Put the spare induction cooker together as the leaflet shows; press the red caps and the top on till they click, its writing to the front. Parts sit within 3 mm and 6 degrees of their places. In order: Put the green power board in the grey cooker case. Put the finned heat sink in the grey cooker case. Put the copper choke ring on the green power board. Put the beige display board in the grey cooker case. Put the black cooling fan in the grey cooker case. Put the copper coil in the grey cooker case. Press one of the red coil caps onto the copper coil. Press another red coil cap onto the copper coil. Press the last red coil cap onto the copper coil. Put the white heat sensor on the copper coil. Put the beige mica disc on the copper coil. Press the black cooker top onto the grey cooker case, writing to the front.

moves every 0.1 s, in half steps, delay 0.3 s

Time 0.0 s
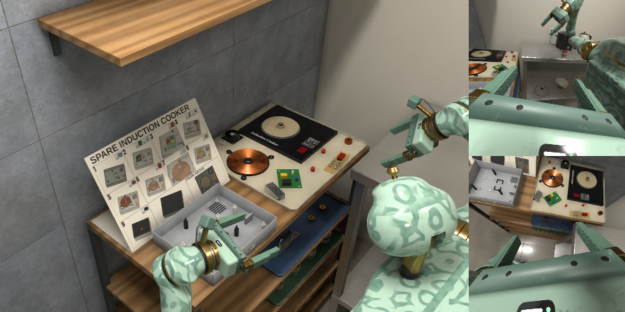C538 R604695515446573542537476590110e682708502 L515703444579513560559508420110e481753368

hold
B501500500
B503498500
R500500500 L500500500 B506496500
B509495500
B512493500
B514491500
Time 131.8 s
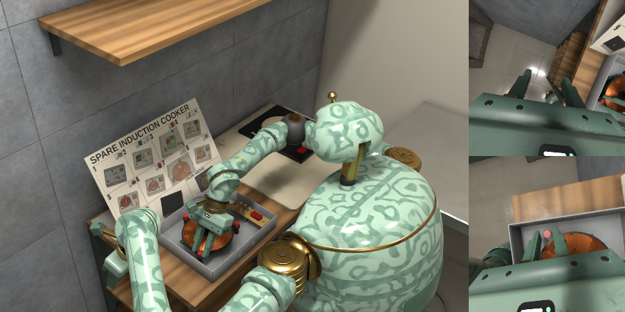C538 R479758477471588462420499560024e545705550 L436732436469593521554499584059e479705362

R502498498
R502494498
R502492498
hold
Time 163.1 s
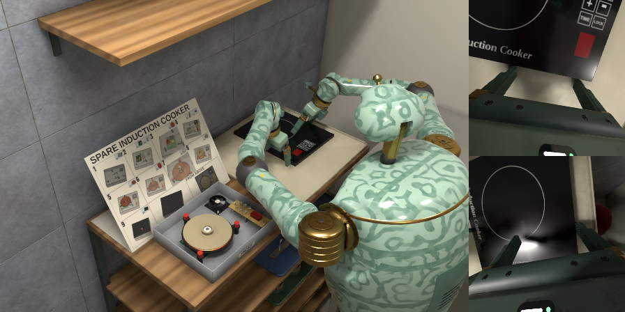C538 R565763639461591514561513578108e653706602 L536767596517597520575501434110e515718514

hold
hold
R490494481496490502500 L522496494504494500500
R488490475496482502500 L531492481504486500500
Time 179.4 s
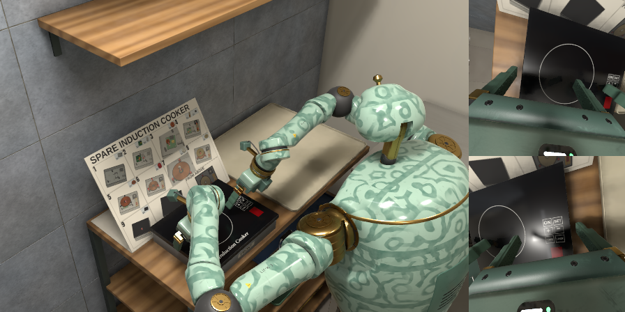C538 R507745522460591514560515579108e579691566 L473746484480590538569485571110e494705392

R516460499 L505460484
R508480497 L501480492
hold
R500498500
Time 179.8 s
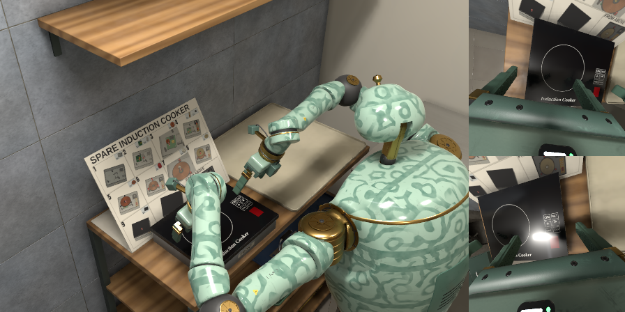C538 R512732522460590513559515579108e584682568 L474732479481590539569484571110e497705390

hold
hold
hold
L502500500
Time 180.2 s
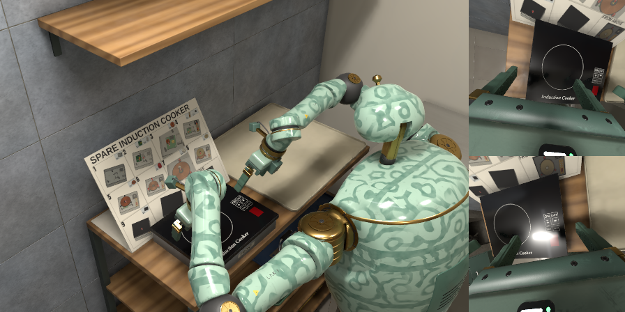C538 R513731522460591513560515579108e584681567 L474731478481590539569484571110e497705390

hold
hold
hold
hold
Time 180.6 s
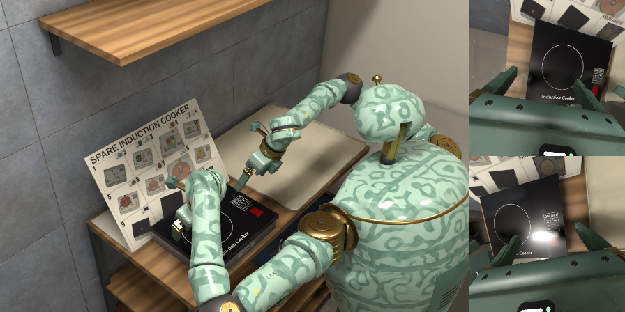C538 R513731522460591513560515579108e584681567 L474731478481590539569484571110e497705390

hold
hold
hold
hold
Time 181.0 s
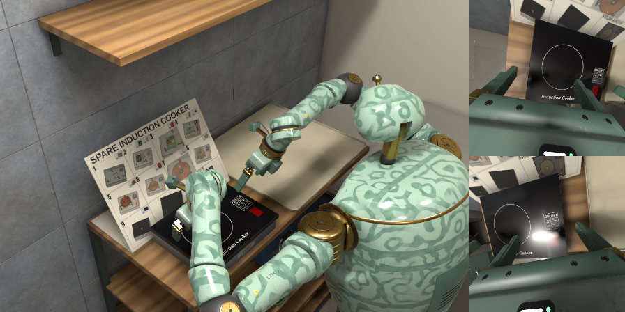C538 R513731522460591513560515579108e584681567 L474731478481590539569484571110e497705390

done
